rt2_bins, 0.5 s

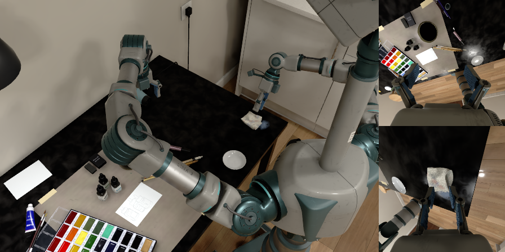R 529 -219 65, -19 42 -89, 35 -82 -46, 34. L 530 297 354, 0 0 -100, 0 -100 0, 96. Camera -254 541 1197, 56 -30 -77, -47 -88 0

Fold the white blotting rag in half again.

0 128 121 122 143 132 128 165 128 128 128 128 128 128 0
